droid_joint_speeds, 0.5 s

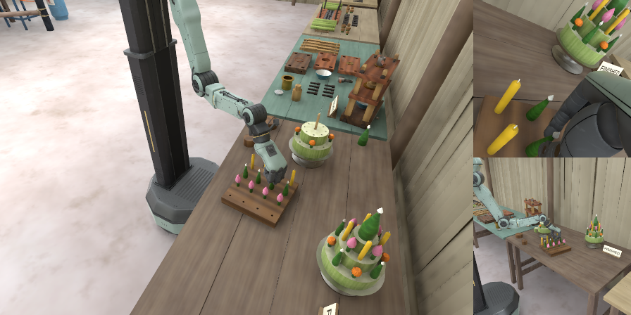R joints 26 19 81 -3 -63 4, 657 -270 89, 0 0 -100, 87 -50 0, 0, tips 20 44 148, 22 69 150, 8 52 87, -13 48 78. Torso joints 713. Base. Camera 864 -994 847, -34 67 -66, 88 47 2

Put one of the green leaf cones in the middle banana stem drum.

[-0.05, 0.06, 0.33, -0.04, -0.39, 0.05, 1.00, 0.000, 0.005, 0.001, 0.002, -0.002, 0.001, 0.000, 0.000, -0.012, 0.000, 0.002, -0.009, 0.000, 0.000, 0.000, 0.000]
